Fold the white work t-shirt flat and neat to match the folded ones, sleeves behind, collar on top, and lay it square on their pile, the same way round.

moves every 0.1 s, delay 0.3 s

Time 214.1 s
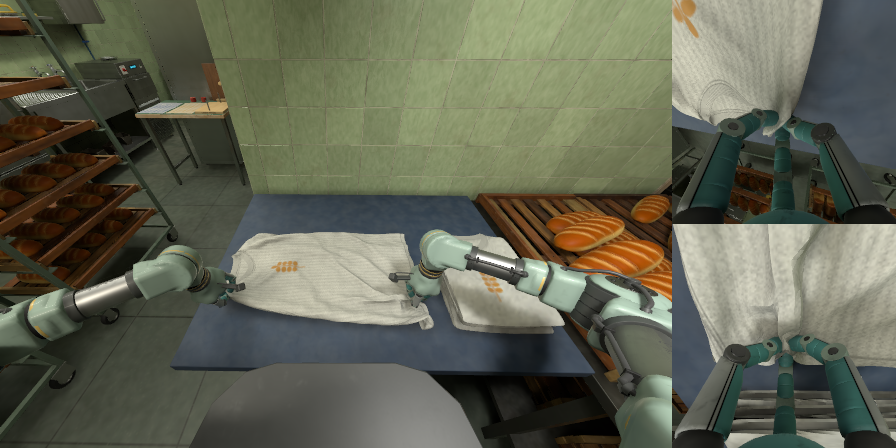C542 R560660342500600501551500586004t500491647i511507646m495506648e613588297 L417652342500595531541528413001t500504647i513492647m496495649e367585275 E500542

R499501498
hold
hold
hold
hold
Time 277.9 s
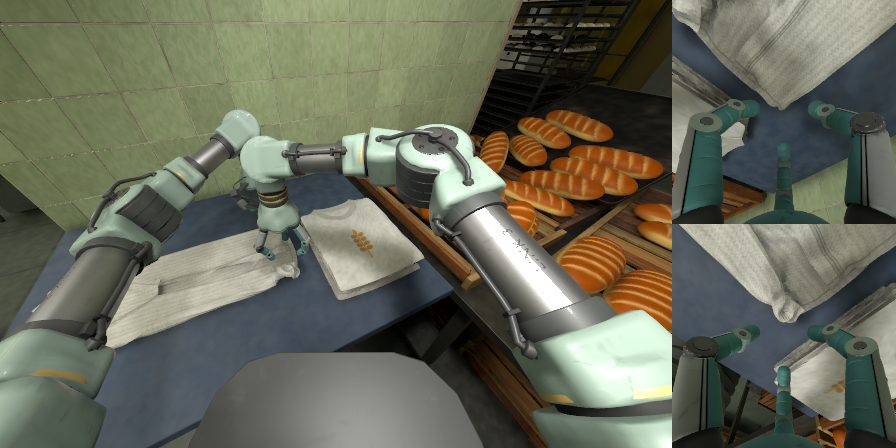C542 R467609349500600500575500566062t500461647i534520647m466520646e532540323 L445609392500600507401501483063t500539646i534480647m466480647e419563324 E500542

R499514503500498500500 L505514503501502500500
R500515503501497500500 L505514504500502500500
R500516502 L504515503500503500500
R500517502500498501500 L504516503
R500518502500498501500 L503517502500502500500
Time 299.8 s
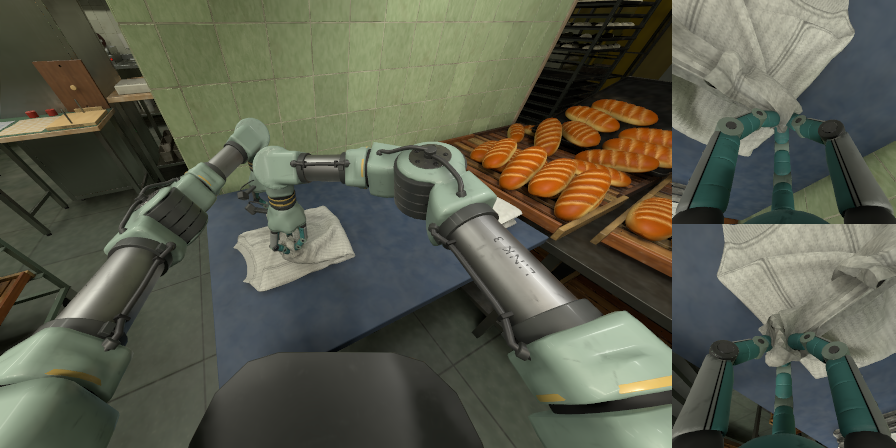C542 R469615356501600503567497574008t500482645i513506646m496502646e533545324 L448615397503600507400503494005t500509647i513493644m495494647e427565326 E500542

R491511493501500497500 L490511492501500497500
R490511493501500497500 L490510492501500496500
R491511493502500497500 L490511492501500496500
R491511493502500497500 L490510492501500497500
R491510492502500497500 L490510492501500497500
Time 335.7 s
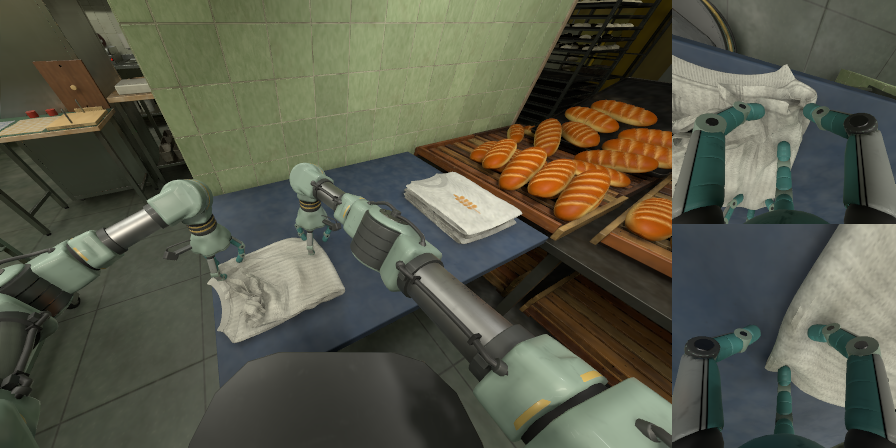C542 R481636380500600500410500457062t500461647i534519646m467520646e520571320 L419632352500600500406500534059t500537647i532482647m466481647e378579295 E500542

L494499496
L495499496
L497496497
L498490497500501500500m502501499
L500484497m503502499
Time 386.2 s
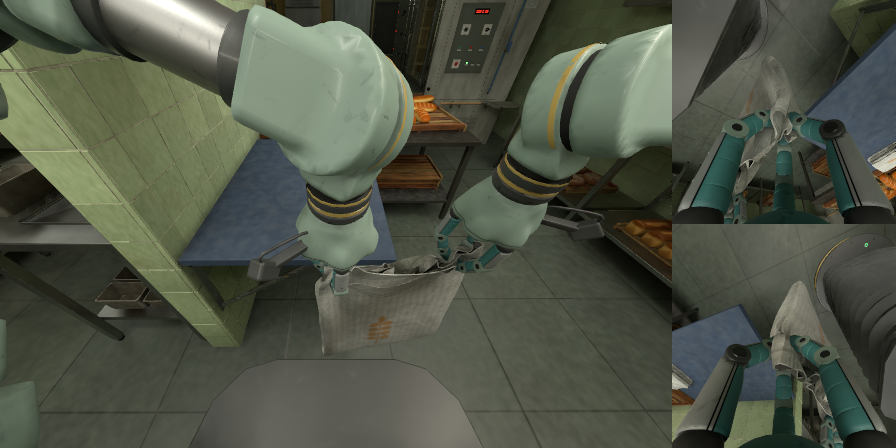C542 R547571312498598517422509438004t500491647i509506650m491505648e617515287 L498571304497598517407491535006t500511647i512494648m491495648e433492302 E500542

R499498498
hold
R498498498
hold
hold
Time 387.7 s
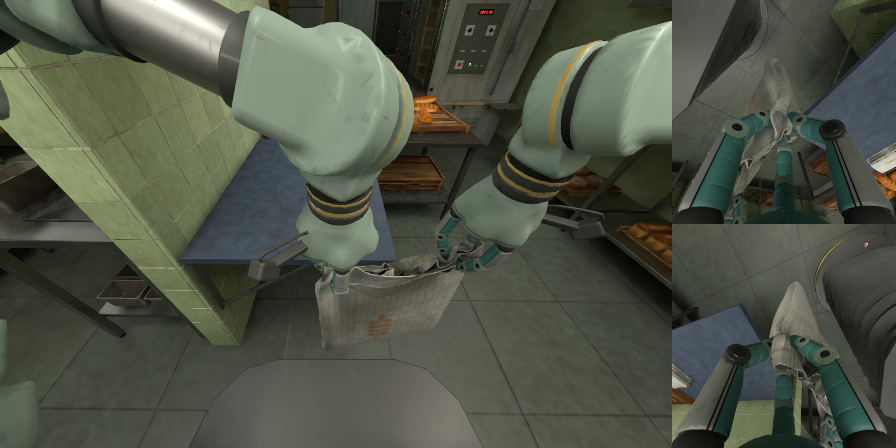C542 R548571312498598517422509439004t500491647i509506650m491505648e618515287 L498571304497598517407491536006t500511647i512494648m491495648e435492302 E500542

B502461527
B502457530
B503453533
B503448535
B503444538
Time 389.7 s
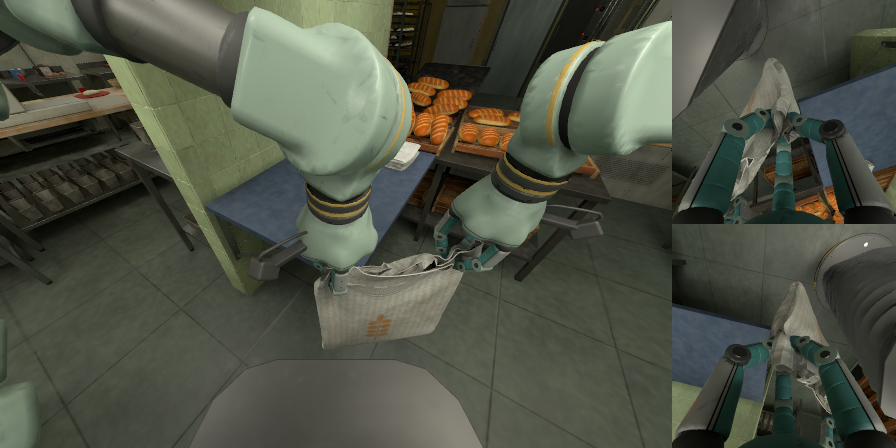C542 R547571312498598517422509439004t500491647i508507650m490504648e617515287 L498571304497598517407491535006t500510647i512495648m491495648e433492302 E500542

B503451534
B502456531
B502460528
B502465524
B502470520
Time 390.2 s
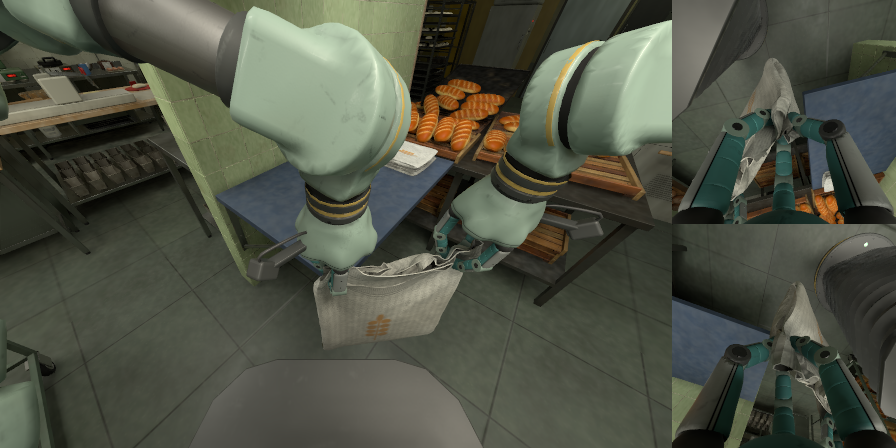C542 R547571312497598517422509439004t500491647i508507650m490504648e616515287 L497571304497598517407491536006t500510647i513495648m492495648e432492302 E500542

B501476517
B500481513
B500486509
B500492505
B501497502
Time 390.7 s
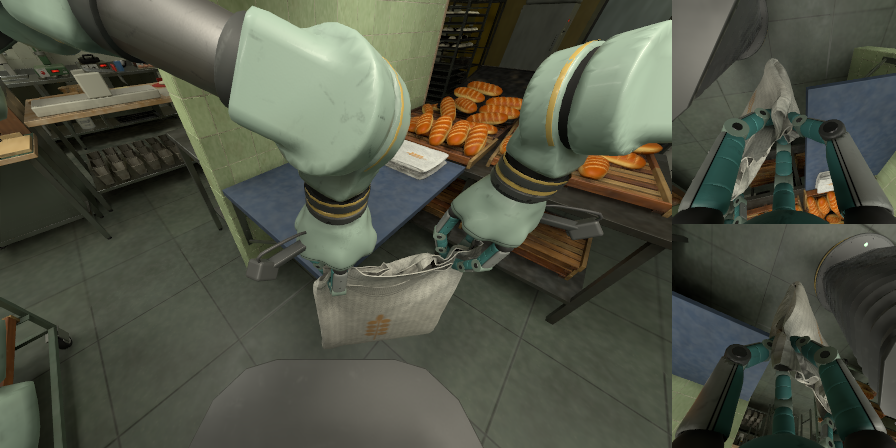C542 R547571312497598517422509439004t500491647i508507650m490504648e616515287 L497571304497598517407491535006t500510647i513495648m492495648e432492302 E500542

B502497501
B503494503
B505489504
B507485505
B509481507
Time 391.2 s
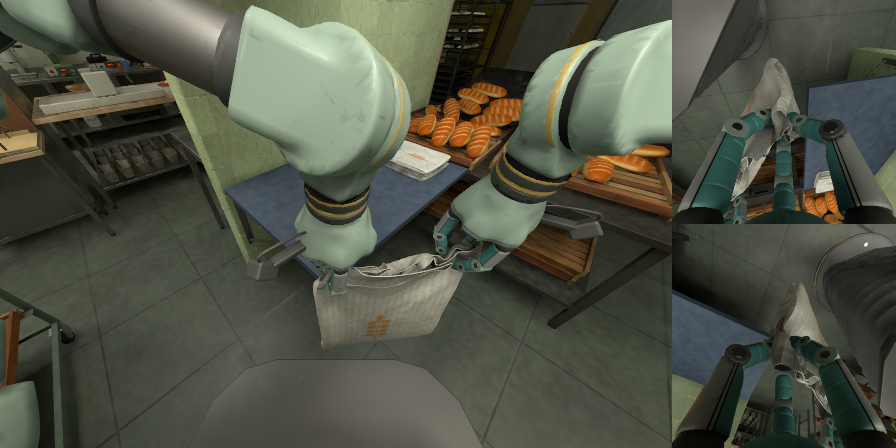C542 R547571312498598517422509438004t500491647i508507650m490504648e618515287 L498571304497598517407491535006t500510647i513495648m492495648e434492302 E500542

B510477509
B512473510
B514469511
B516466512
B517462513
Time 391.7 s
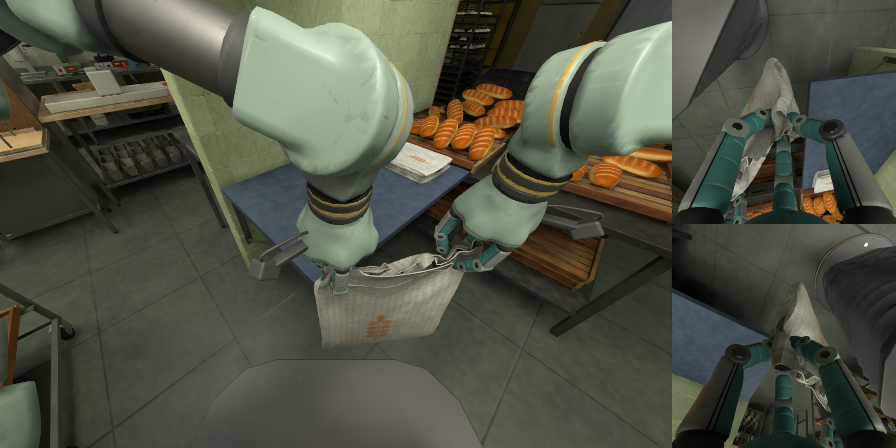C542 R547571312498598517422509439004t500491647i508507650m490504648e617515287 L498571304497598517407491535006t500510647i513495648m492495648e434492302 E500542

B519459515
B520456516
B522453517
B523449518
B525447519
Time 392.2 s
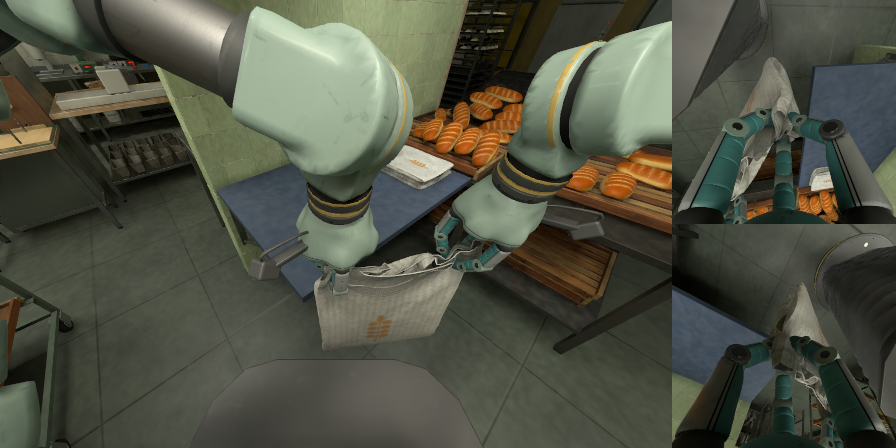C542 R547571312498598517422509439004t500491647i508507650m490504648e615515285 L498571304497598517407491536006t500510647i513495648m492495648e432492302 E500542

B526445520
B527442521
B528440521
B529438522
B530437523
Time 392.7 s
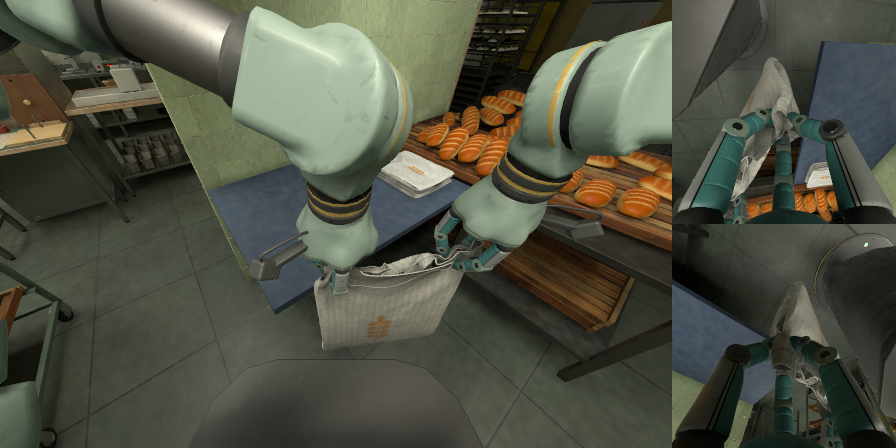C542 R547571312498598517422509439004t500491647i508507649m490504648e617515287 L498571304497598517407491536006t500510647i513495648m492495648e434492302 E500542

B531435524
B531434524
B532433524
B532432524
B532431524
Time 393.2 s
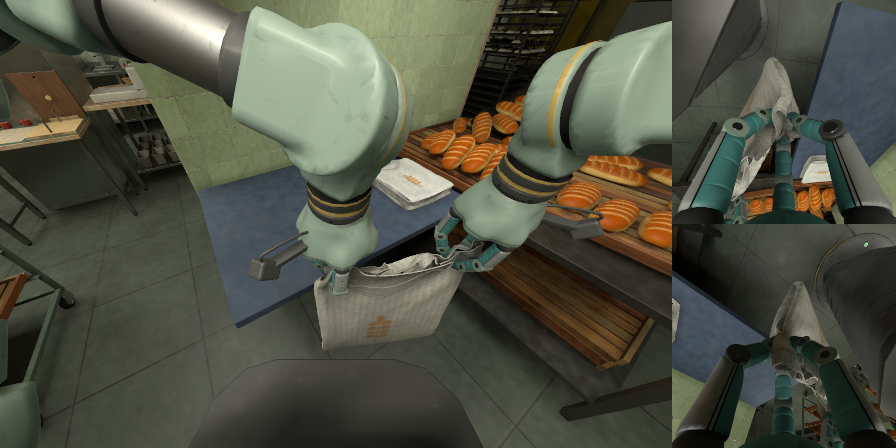C542 R547571312498598517422509439004t500491647i508507649m490504648e614515284 L498571304497598517407491535006t500510647i513495648m492495648e431492301 E500542

B532431525
B533432525
B533432525
B532432524
B532433524
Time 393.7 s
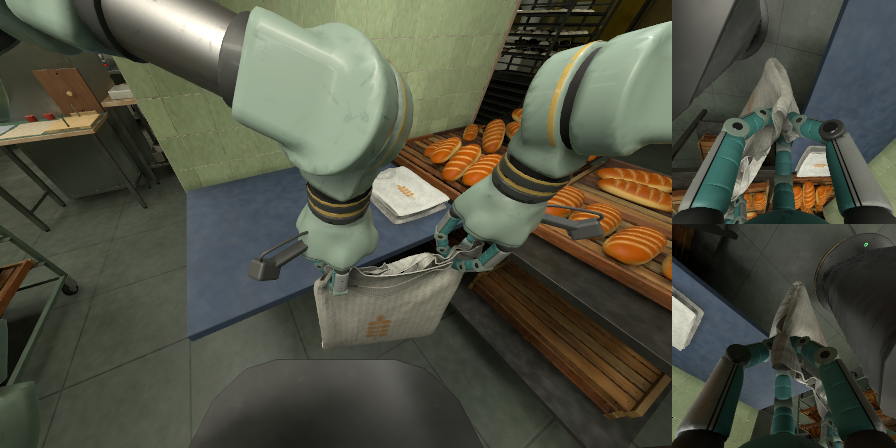C542 R547571312497598517422509439004t500491647i508507649m490504648e613515284 L498571304497598517407491535006t500510647i513496648m492494648e430492301 E500542

B531434524
B531435524
B530436523
B529438522
B528440522
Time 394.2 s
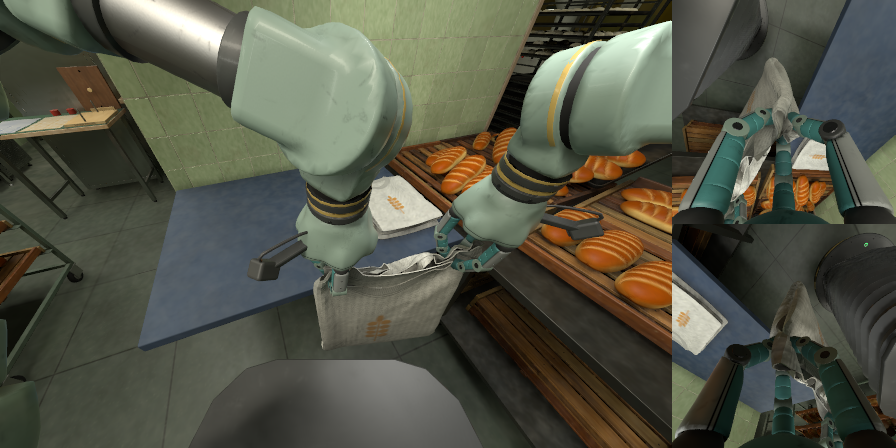C542 R547571312497598517422509439004t500491647i508507649m490504648e613515284 L498571304497598517407491535006t500510647i513496648m492494648e430492301 E500542

B527442521
B526444520
B525446519
B524449518
B523452517
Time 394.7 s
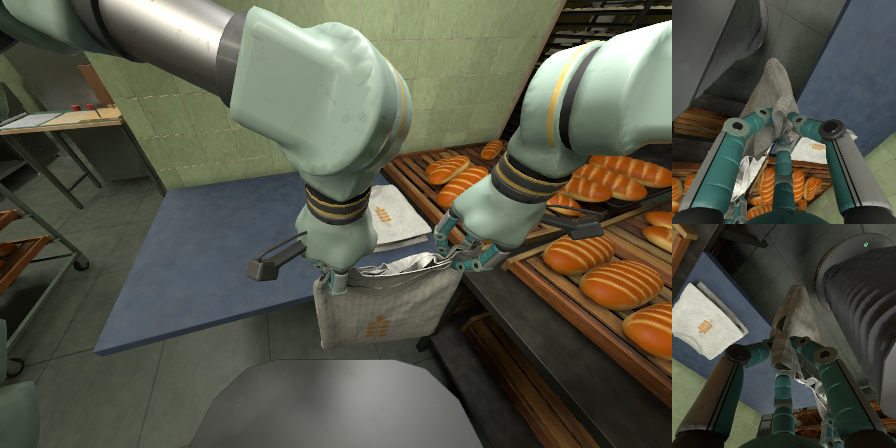C542 R547571312497598517422509439004t500491647i508507649m490504648e616515287 L498571304497598517407491535006t500510647i513496648m492494648e433492302 E500542

B521455516
B519458516
B517461514
B516465513
B515469511
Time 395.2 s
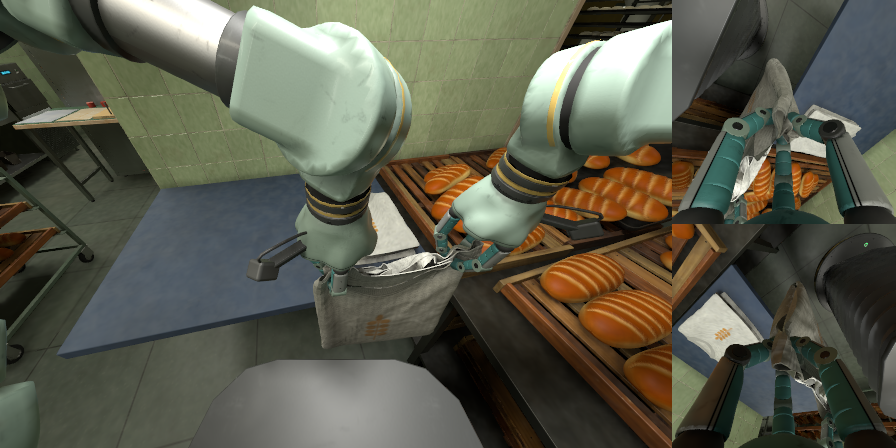C542 R547571311497598517422509439004t500491647i508507649m490504648e616515286 L498571304497599517407491536006t500510647i513496648m492494648e433492301 E500542

B513472510
B511476508
Lm520513487 B509480507
B507484506
B505488505
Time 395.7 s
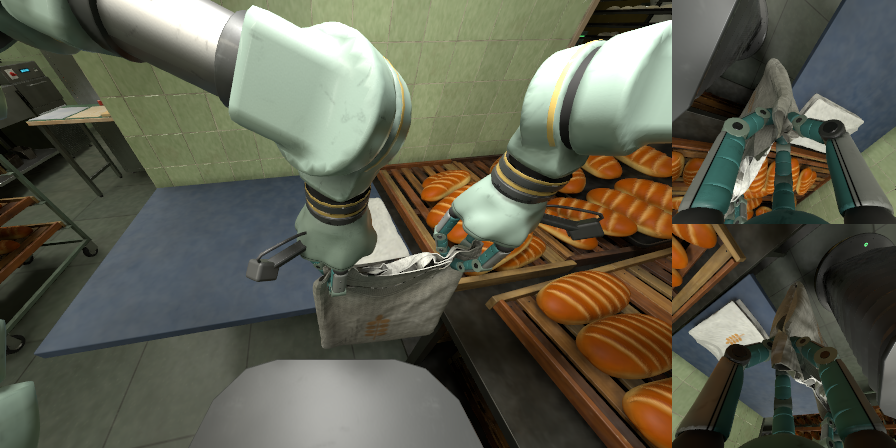C542 R547571311497598517422509438004t500491647i508507649m490504648e616515287 L497571304497599517407491536006t500510647i513496648m492494648e433492301 E500542

B504492503
hold
hold
hold
hold
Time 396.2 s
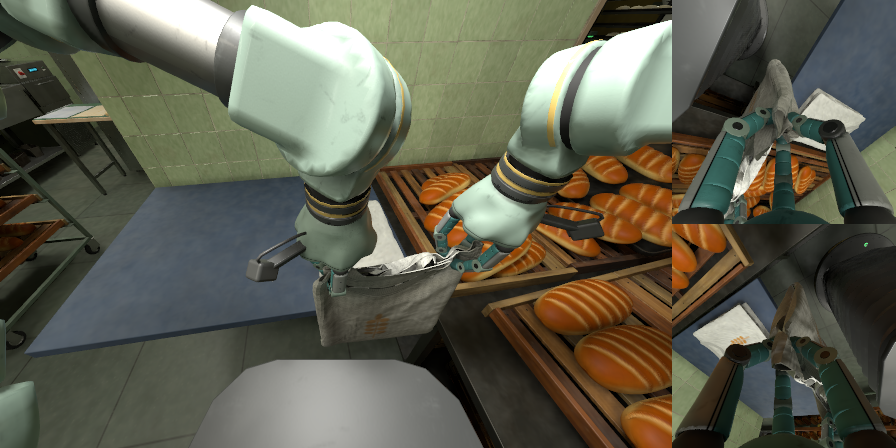C542 R547571311497598517422509439004t500491647i508507649m490504648e616515287 L497571304497598517407491536006t500510647i513496648m492494648e432492302 E500542

hold
hold
hold
hold
hold
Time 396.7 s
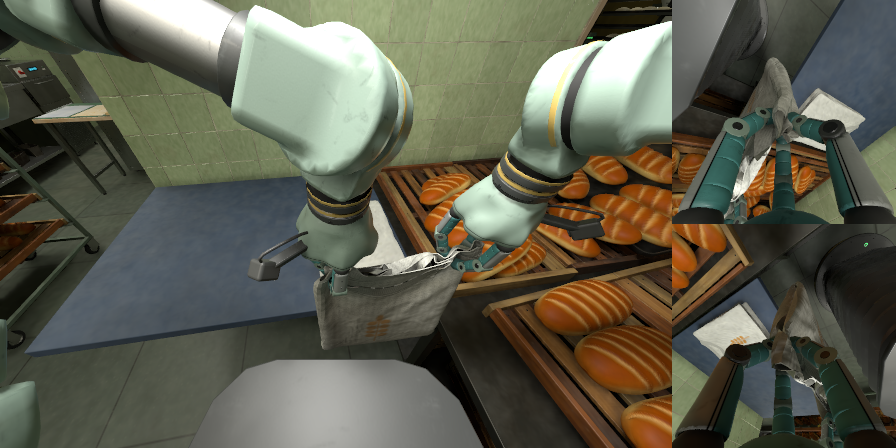C542 R547571312498598517422509438004t500491647i508507649m490504648e617515287 L498571304497598517407491535006t500510647i513496648m492494648e434492302 E500542

hold
hold
hold
B502500500
B508500500
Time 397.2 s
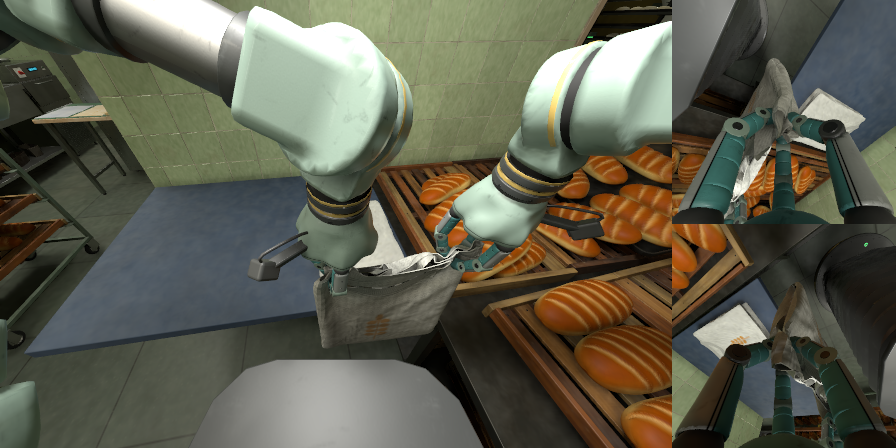C542 R547571312498598517422509439004t500491647i508507649m490504648e617515287 L498571304497598517407491535006t500510647i513496648m492494648e434492302 E500542

B519500500
B530500501
B539500501
B546500501
B549500501
B549500502
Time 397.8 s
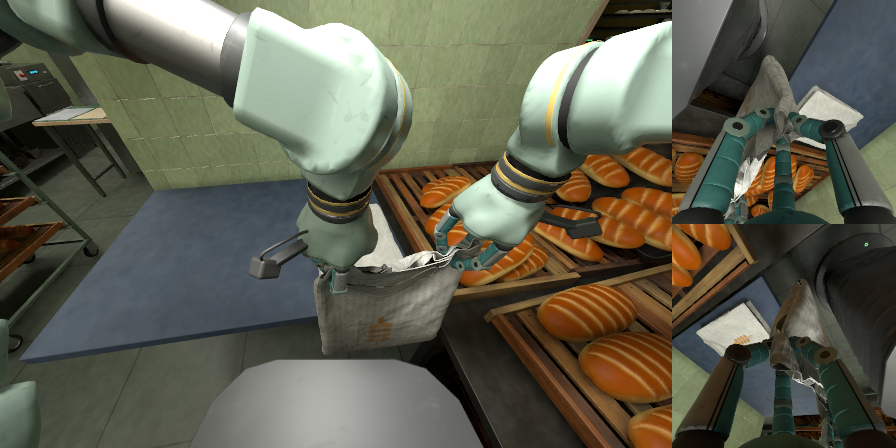C542 R547571313498598518422509439004t500491647i508507649m490504648e617516292 L498571305497598517407491535006t500510647i513496648m492494648e433492307 E500542

B546499502
R499497494 B540499501
B532500500
B522500500
B511500501
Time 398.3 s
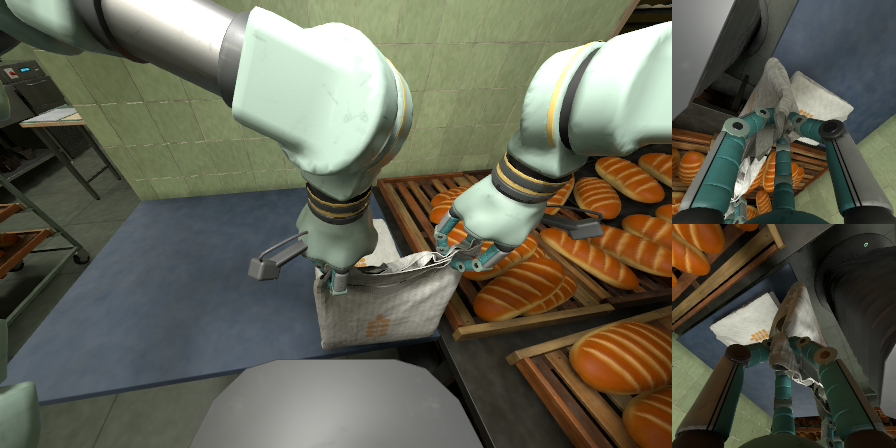C542 R547571311498599517422509438004t500491647i508507649m490504648e617515286 L498572304497599517407491535006t500510647i513496648m492494648e433492301 E500542

hold
hold
hold
hold
hold
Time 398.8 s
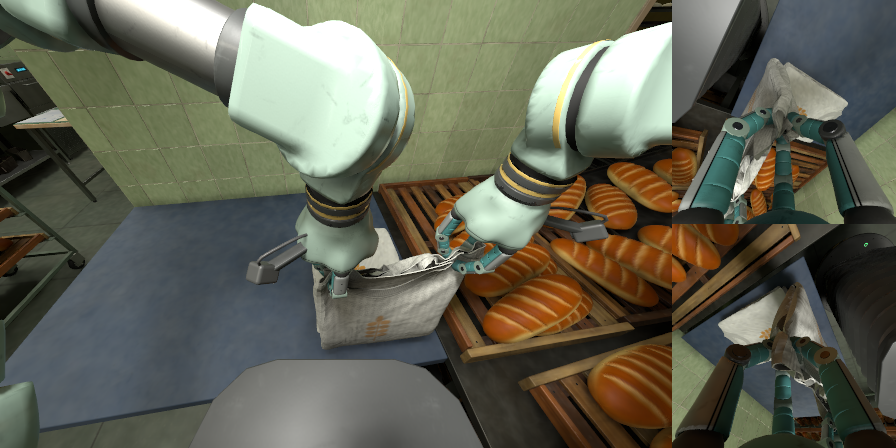C542 R547571310498598517422509439004t500491647i508507649m490504648e617515285 L498571303497598517407491535006t500510647i513496648m492494648e434491300 E500542

hold
hold
hold
hold
hold
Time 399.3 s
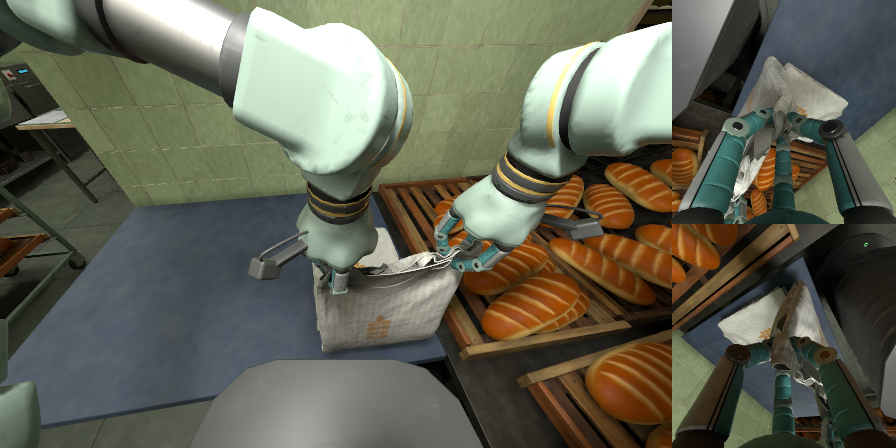C542 R547571312498599517422509439004t500491647i508507649m490504648e617515286 L498572304497599517407491536006t500510647i513496648m492494648e433492302 E500542

hold
hold
hold
hold
hold
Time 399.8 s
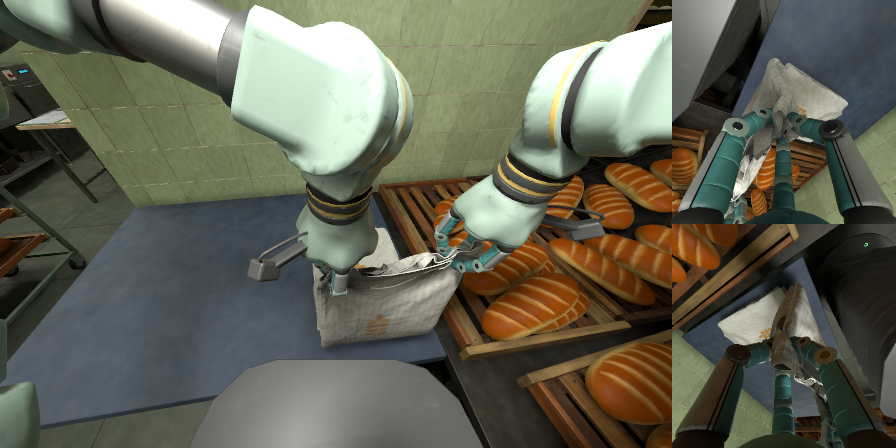C542 R547571312498598517422509439004t500491647i508507649m490504648e617515287 L498571304497598517407491535006t500510647i513496648m492494648e433492302 E500542

hold
hold
hold
hold
hold
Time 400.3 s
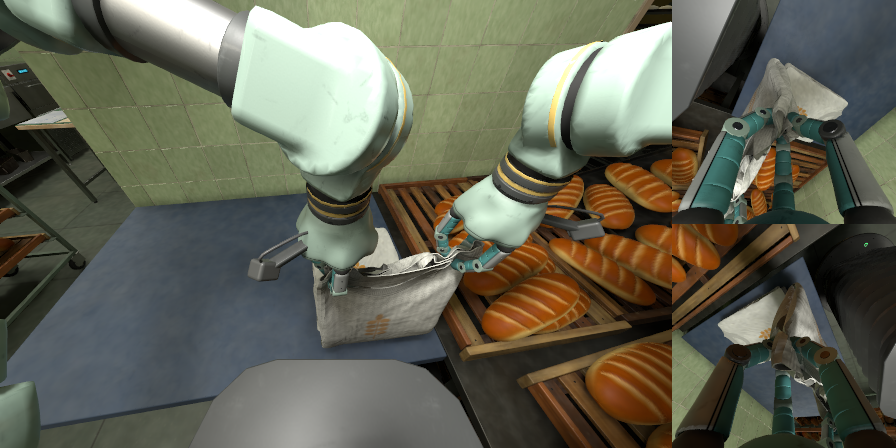C542 R547571312498598517422509439004t500491647i508507649m490504648e617515287 L498571304497598517407491535006t500510647i513496648m492494648e433492302 E500542

R499499504 L499499504
R499499509 L498499509
R499499513501500500500 L498499513501500499500
R499499514 L498499514
R499500515 L498499515
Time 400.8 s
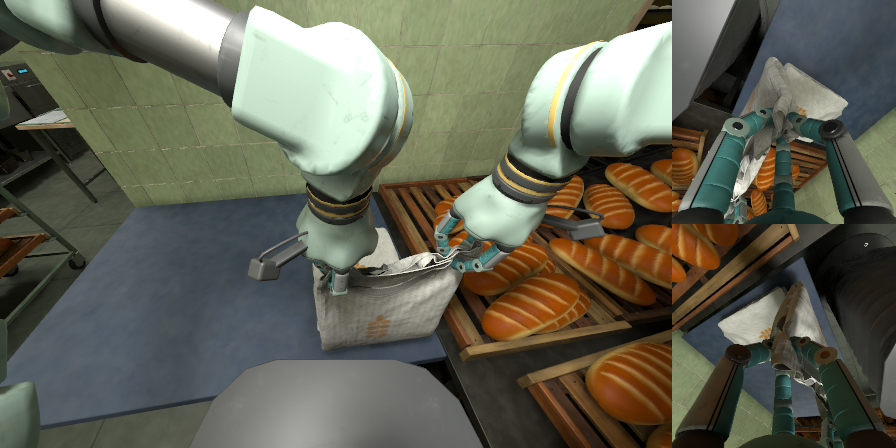C542 R547571313497598517422509439004t500491647i508507649m490504648e617516287 L498571305497598517407491536006t500510647i513496648m492494648e433493303 E500542

R499500515501500500500 L498500515501500500500
R498500515 L498500516
R498500516 L498500516
R497500516501500500500 L497500516501500500500
R497500517 L496501516
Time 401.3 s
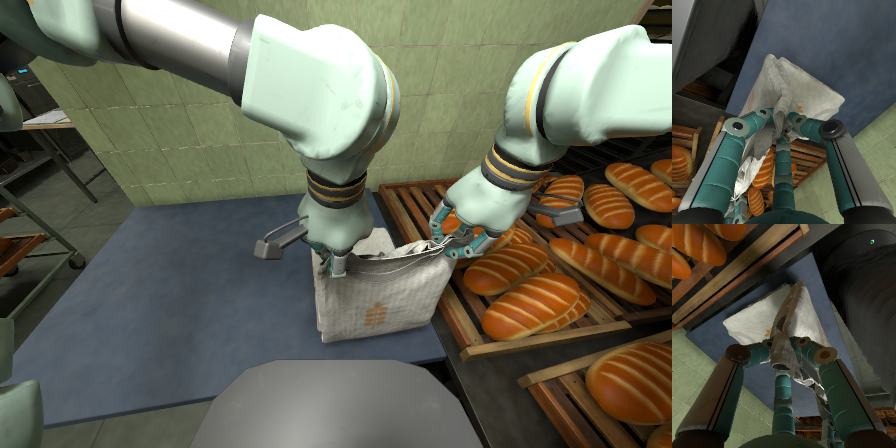C542 R547572319497598518422509439004t500491647i508507649m490504648e616517289 L498572312497598518407491535006t500510647i513496648m492494648e432495304 E500542

R497502517 L496502517
R497504517 L496503517
R496506517 L496506517
R496508517 L496508517500500500500
R496510518500500500500 L496511518
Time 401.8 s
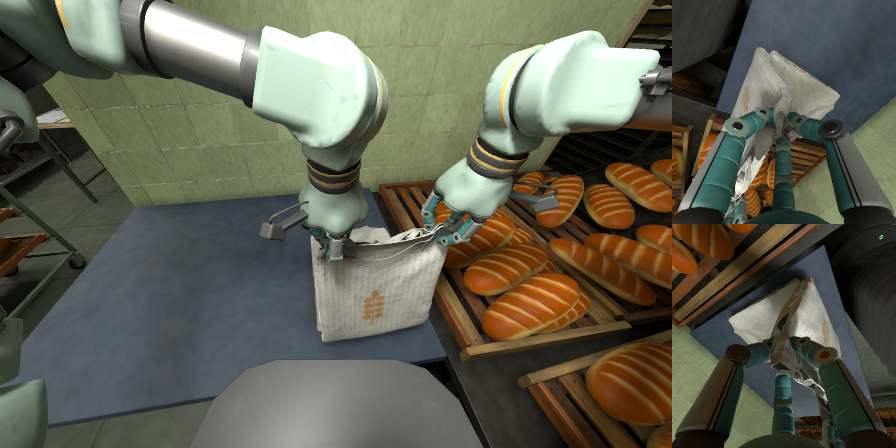C542 R547573328497598519422509439004t500491647i508507649m490504648e614520294 L497573321497598519407491536006t500510647i513496648m492494648e430499307 E500542

R496512518 L496512518499500500500
R496513518499500500500 L496513518
R496513517 L496513518
R496513517 L496514517
R496513517500500499500 L496514517499500500500
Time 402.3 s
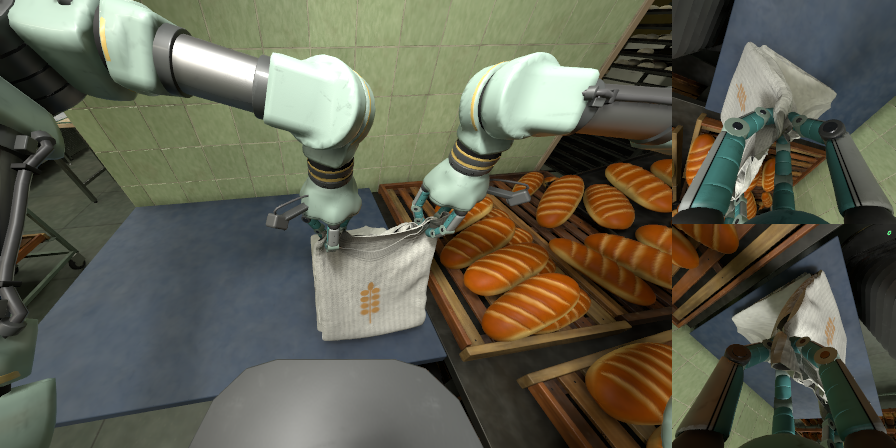C542 R545578337497598518422509439004t500491647i508507649m490504648e611525299 L496578329497598518407491536006t500510647i513496648m492494648e429506312 E500542

R496513517499500499500 L496514516
R496514516 L496514517499500499500
R496515516499500500500 L496515516499500499500
R496516516499500500500 L496516516498500499500
R496516516498500500500 L496516516498500500500
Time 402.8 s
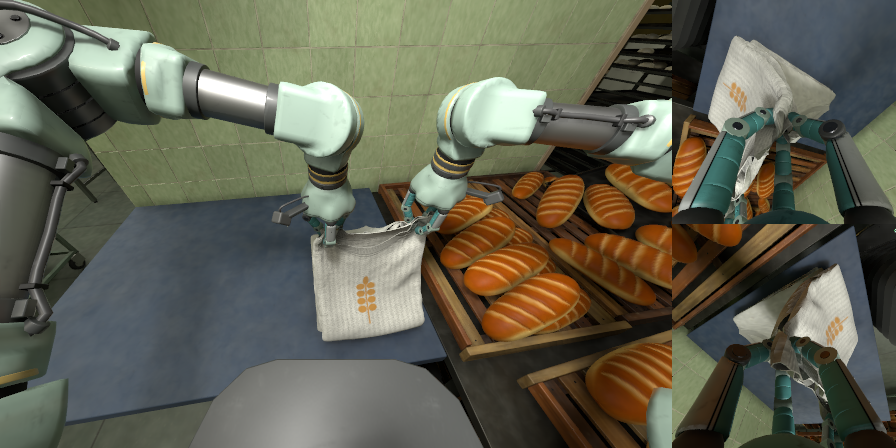C542 R544585345498599516422508438004t500491647i508507649m490504648e607530304 L494585338497599516407491536006t500510647i513496648m492494648e428513316 E500542

R497516516 L496517516498500500500
R497516516498500499500 L496516516
R497516516 L496516516499500500500
R496516516498500499500 L496516516499500499500
R496516516 L497516516498500499500
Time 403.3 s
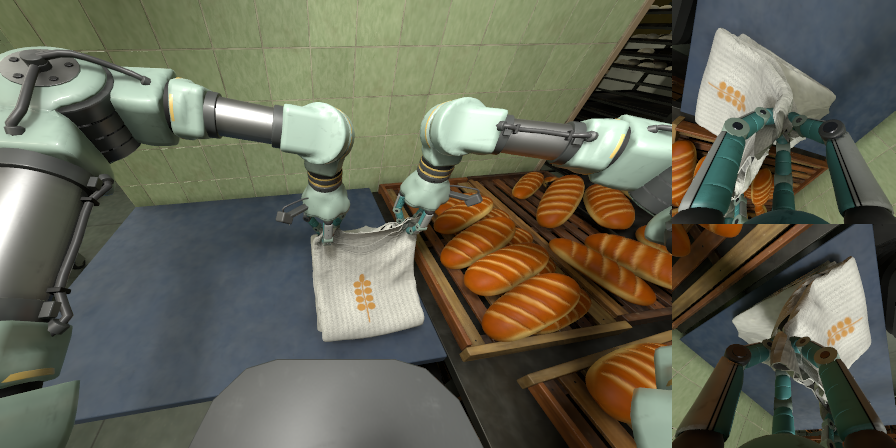C542 R543593353498599513422507438004t500491647i508507649m490504648e604536309 L493593346498599513407493536006t500510647i513496648m492494648e428522320 E500542

R496516516499500500500 L497517516
R497516515499500500500 L497516515499500500500
R497516515499500500500 L497516515499500500500
R497515515499500500500 L497516515498500500500
R497515515499500500500 L496516515
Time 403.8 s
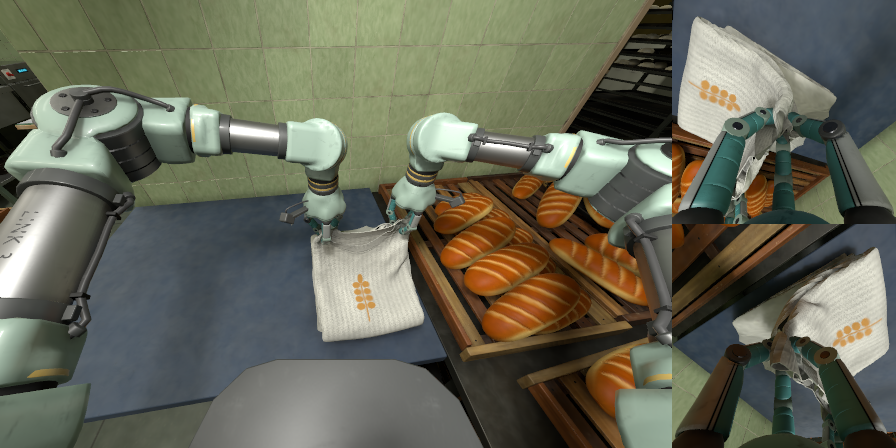C542 R542601361499599510422505438004t500491647i508507649m490504648e599542313 L492601354499599510407495536006t500510647i513496648m492494648e428530323 E500542

R497515515499500500500 L496515515499500500500
R497515515499500499500 L496515514499500499500
R497515514499500499500 L497515514
R497514514499500499500 L497515514499500500500
R497514513499500500500 L497514514499500500500
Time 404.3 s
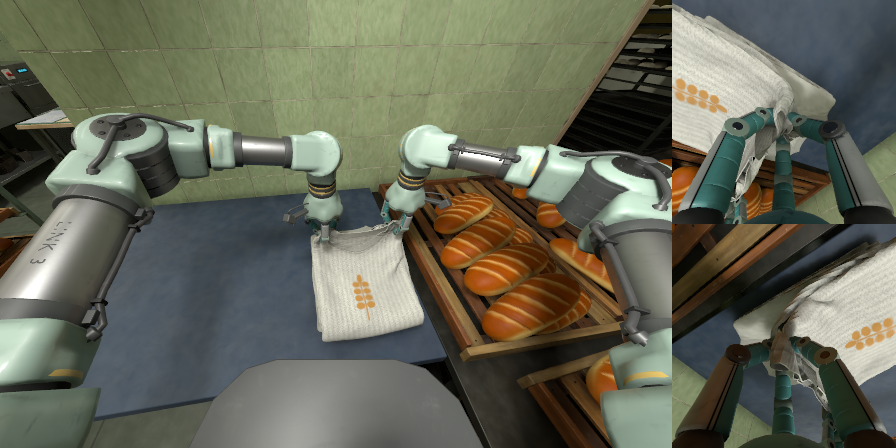C542 R541609369499600508422504438004t500491647i508507649m490504648e593548317 L491609361499600508407496537006t500510647i513496648m492494648e430538325 E500542

R497514513499500500500 L497514513499500500500
R497514513499500500500 L497513513499500499500
R497513513499500500500 L498513513499500500500
R497513512499500500500 L497513512499500500500
R498512511499500500500 L497513511499500500500
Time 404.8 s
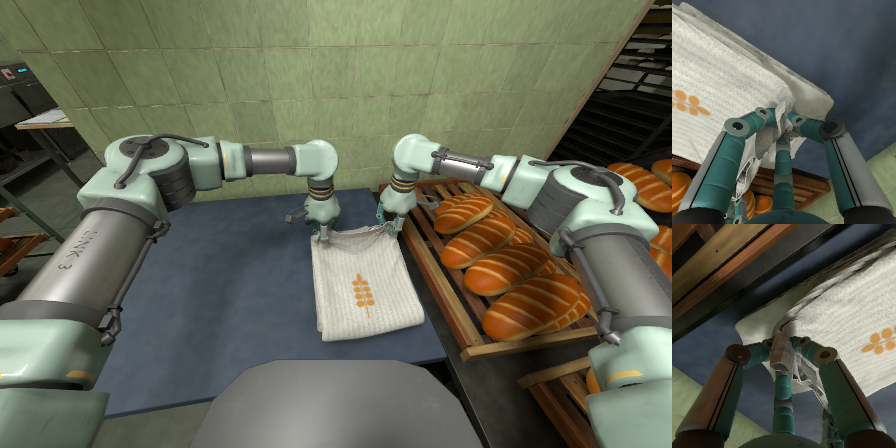C542 R540617376499600505422503438004t500491647i508507649m490504648e587553320 L490617368499600505407497537006t500510647i513496648m492494648e432545326 E500542

R498512511499500499500 L497512511499500500500
R498511511499500499500 L498511511499500500500
R497510510 L498510510499500500500
R498510510499500500500 L498510510499500499500
R498510509499500500500 L498510509499500499500
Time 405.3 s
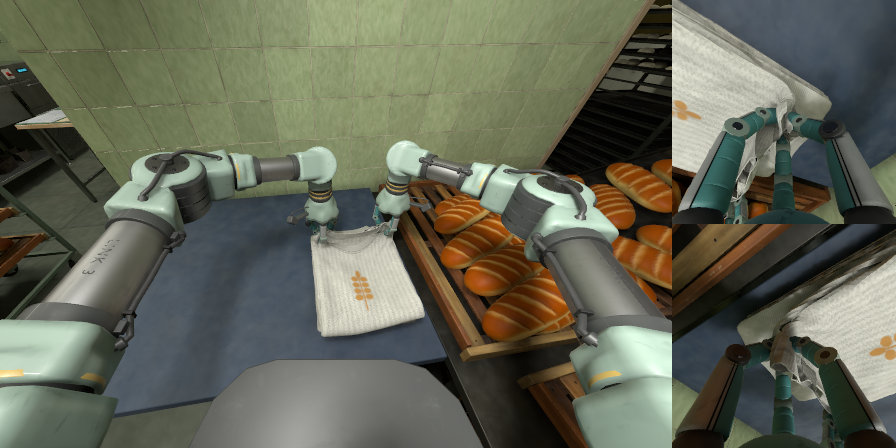C542 R539623382500600503422502438004t500491647i508507649m490504648e579558323 L489624374499600503407498537006t500510647i513496648m492494648e437552327 E500542

R498509508 L498510508
R498508507499500500500 L498508507499500500500
R498505504 L498505504
hold
L499499499
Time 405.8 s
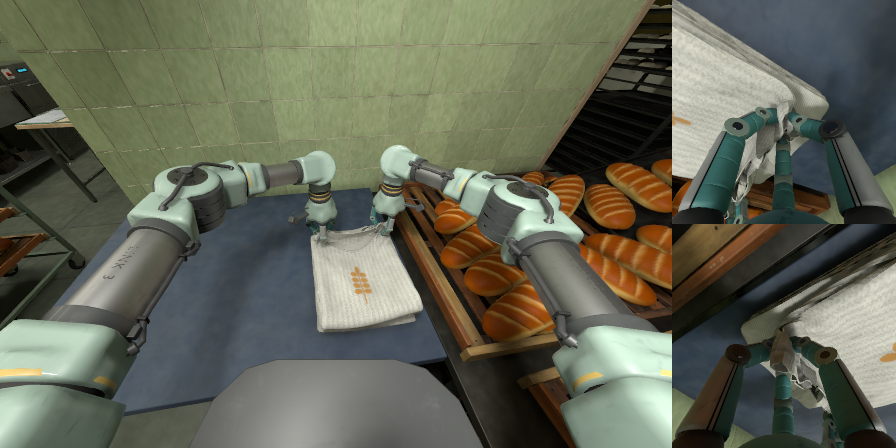C542 R538628386500600501422500438004t500491647i508507649m490504648e573562324 L488628379500600501407500537006t500510647i513496648m492494648e440556328 E500542

hold
hold
L499498499
hold
hold
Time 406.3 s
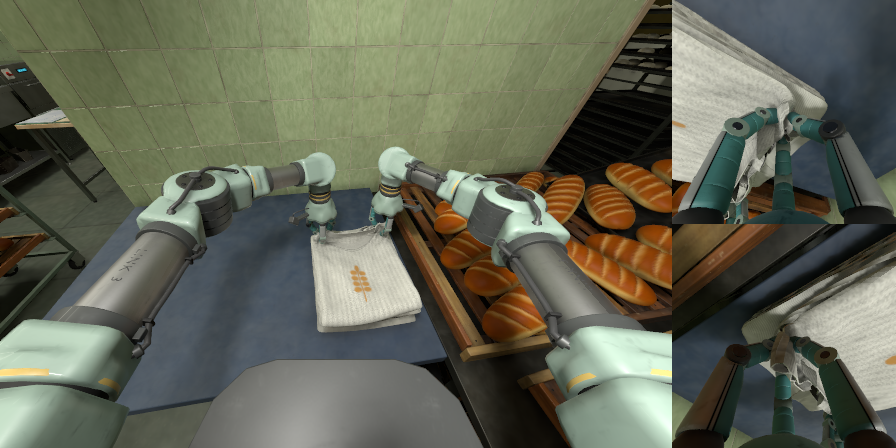C542 R538630388500600500422500438004t500491647i508507649m490504648e570563325 L488630380500600500407500537006t500510647i513496648m492494648e442558328 E500542

hold
hold
R500498498
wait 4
R499500499 L499500500
R499501501 L499501501
R499503502 L499503503499500500500
R500503503499500499500 L498504504
R500504503 L498505504
R499504504 L498505504
